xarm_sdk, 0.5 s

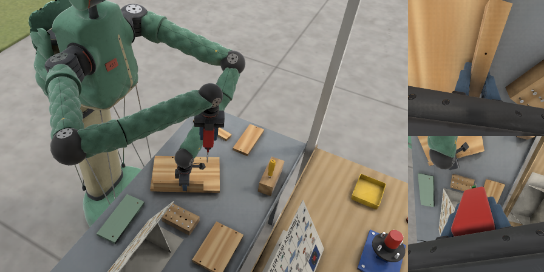R 749 -196 501, -1 1 -100, 88 47 -1, 42. L 609 -156 50, 0 0 -100, 48 -88 0, 18. Base. Camera 1259 -1173 1612, -34 62 -71, 87 49 2
right.set_servo_cartesian([749.3, -195.8, 501.2, -179.6, -0.8, 118.3])
right.set_gripper_position(323)
left.set_servo_cartesian([609.1, -155.6, 49.9, 180.0, 0.2, 28.5])
left.set_gripper_position(136)
base.move(0.0, 0.0, 0.0)

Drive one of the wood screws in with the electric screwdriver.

right.set_servo_cartesian([749.2, -195.6, 502.3, -179.5, -0.8, 118.3])
right.set_gripper_position(245)
left.set_servo_cartesian([608.4, -152.7, 44.7, 181.1, 0.2, 28.5])
left.set_gripper_position(11)
